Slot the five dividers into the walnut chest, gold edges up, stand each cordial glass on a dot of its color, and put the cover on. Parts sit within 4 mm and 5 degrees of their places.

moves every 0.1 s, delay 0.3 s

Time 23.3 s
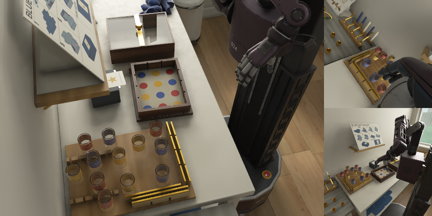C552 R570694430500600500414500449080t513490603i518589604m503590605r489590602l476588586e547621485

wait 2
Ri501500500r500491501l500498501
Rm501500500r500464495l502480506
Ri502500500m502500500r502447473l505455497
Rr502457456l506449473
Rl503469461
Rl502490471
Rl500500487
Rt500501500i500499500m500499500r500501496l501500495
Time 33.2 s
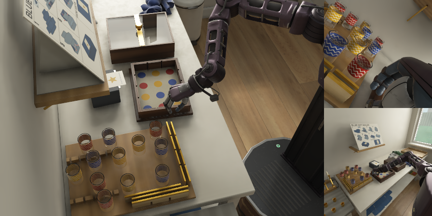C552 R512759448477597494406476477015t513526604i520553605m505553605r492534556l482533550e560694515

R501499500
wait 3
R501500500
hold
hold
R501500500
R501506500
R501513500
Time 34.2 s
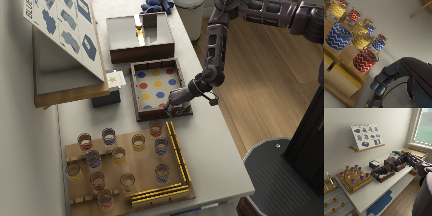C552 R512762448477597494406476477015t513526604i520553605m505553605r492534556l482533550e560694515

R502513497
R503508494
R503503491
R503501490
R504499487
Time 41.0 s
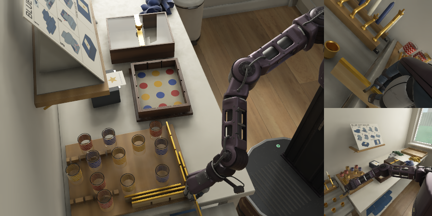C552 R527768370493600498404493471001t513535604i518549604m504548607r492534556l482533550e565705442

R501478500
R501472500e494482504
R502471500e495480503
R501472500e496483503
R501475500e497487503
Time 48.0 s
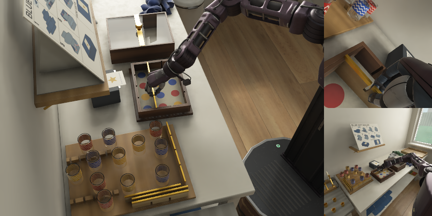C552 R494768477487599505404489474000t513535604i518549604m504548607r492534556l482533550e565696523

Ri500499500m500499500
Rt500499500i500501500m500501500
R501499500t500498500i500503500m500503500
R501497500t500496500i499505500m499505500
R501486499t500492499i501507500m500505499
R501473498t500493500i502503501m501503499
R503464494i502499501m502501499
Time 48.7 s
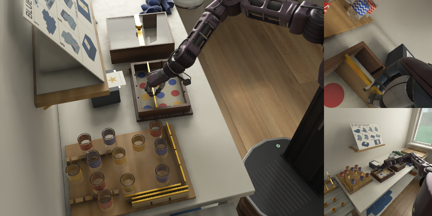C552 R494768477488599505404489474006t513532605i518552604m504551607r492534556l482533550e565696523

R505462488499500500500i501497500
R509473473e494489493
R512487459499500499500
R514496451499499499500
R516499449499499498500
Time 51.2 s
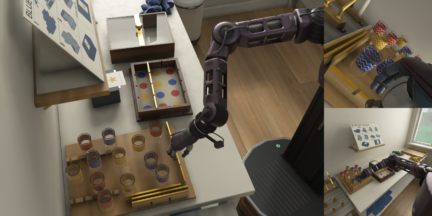C552 R516762403493600498404493473015t513525605i519553605m505554605r492534556l482533550e553698474

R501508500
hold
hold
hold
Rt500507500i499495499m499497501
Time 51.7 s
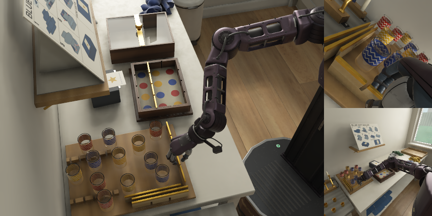C552 R516768403494600498404493473015t513525605i519553605m505554605r492534556l482533550e554701473

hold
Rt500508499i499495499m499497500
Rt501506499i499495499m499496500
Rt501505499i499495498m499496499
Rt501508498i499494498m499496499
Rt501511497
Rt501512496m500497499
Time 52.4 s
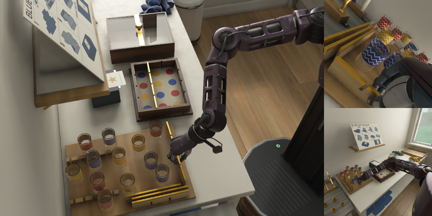C552 R516768403493600498404493473003t513533604i518548604m504549606r492534556l482533550e554701473

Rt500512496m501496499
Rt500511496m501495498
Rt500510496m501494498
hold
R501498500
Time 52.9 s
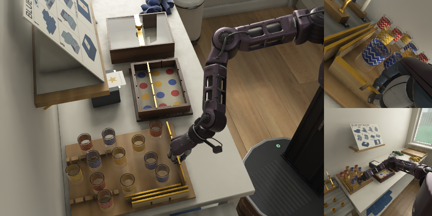C552 R516768403493600498404493473001t513534604i518548604m504548606r492534556l482533550e554701473

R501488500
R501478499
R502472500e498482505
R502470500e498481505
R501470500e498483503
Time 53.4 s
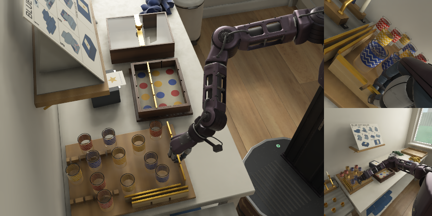C552 R515763403493600498404493473001t513534604i518548604m504547606r492534556l482533550e553699474

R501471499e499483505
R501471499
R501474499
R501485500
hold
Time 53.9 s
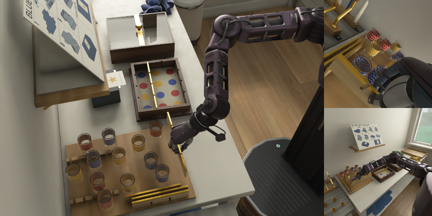C552 R516748403493600498404493473001t513534604i518548604m504547606r492534556l482533550e553690476

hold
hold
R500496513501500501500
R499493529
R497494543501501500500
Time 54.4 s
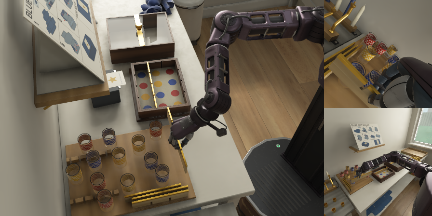C552 R516744403494600498404493473001t513534604i518548604m504547606r492534556l482533550e553688476

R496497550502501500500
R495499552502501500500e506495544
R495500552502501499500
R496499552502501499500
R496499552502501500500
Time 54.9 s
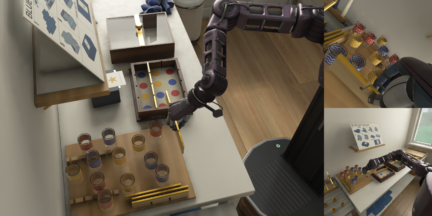C552 R513743425493600500404493474001t513534604i518548604m504547606r492534556l482533550e554686496

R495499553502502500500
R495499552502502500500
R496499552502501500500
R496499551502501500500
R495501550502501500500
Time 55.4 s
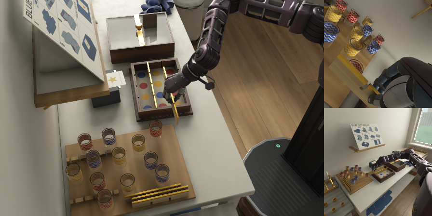C552 R511743454493600503403494476001t513534604i518548604m504547606r492534556l482533550e562687520

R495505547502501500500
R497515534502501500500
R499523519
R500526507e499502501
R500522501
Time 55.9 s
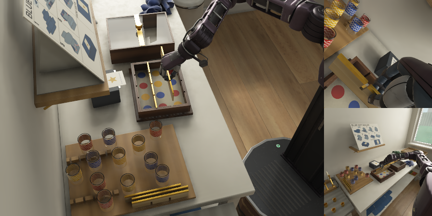C552 R508746478493600506403495477001t513534604i518548604m504547606r492534556l482533550e573689535

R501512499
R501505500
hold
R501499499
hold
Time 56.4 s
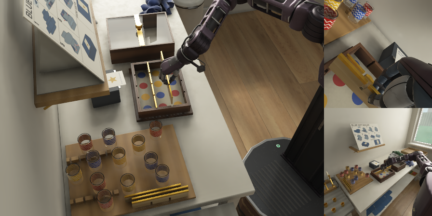C552 R508755481493600507403495478001t513534604i518548604m504547606r492534556l482533550e573691534

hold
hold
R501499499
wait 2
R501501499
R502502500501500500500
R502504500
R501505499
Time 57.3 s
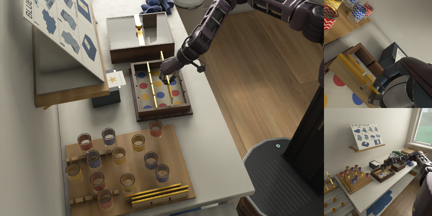C552 R508755480493600507403495478001t513534604i518548604m504547606r492534556l482533550e573691534

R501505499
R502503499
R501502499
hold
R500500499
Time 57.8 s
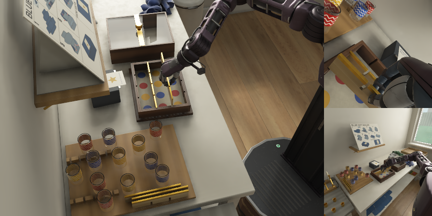C552 R508758480493599508403495478001t513534604i518548604m504547606r492534556l482533550e572691533

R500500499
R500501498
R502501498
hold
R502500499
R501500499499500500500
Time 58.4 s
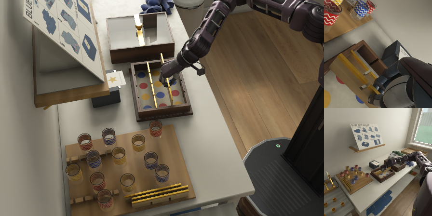C552 R508758480493599508403495478001t513534604i518548604m504547606r492534556l482533550e572691533

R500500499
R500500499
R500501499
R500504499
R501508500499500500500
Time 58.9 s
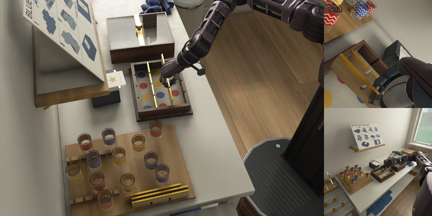C552 R508759480493600507403495478001t513534604i518548604m504547606r492534556l482533550e572692533

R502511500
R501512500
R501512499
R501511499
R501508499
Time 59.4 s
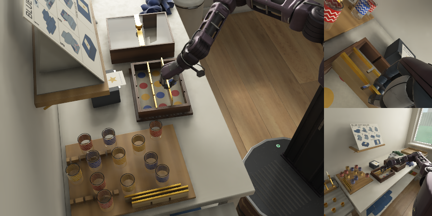C552 R508763481494600506403495478001t512534604i518548604m504547606r492534556l482533550e571693532

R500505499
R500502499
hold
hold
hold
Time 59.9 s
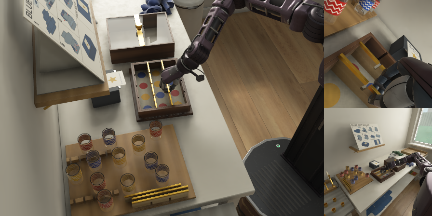C552 R508767480494600506403495478001t512534604i518548604m504547606r492534556l482533550e570694531

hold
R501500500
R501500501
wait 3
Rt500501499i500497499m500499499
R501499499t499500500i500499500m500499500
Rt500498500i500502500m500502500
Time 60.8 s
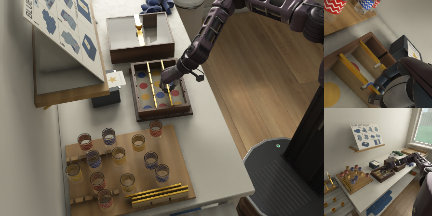C552 R508768481493600506403495478001t512534604i518548604m504547606r492534556l482533550e571694531

R501497499t500497500i500505500m500504500
R501485500t500493499i500507500m500508499
R501472499t500494500i501506501m501505499
R501461499i502501501
R501458499
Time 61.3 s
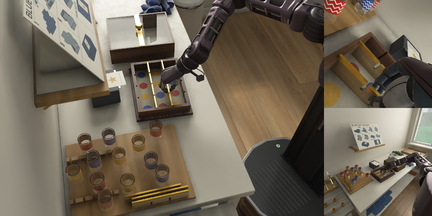C552 R508765481494600506403495478009t512530604i518552604m504551606r492534556l482533550e571693532

R500461500
R500468500
R501481499
hold
hold
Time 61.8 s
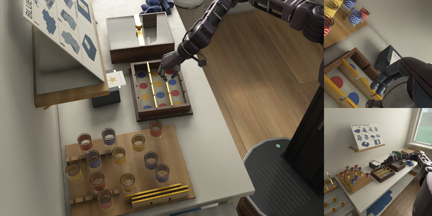C552 R508746481493600506403495478015t512525604i520553605m505554605r492534556l482533550e575690536

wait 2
B500500501
B503497508
B508491520
B513485534
B518480547
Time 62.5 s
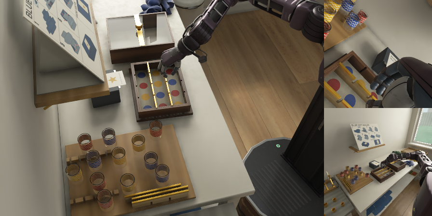C552 R508744480493600506403495478015t512525604i520553605m505554605r492534556l482533550e574689536

B523475558
B526472566
B528471571
B529470574
B528471571
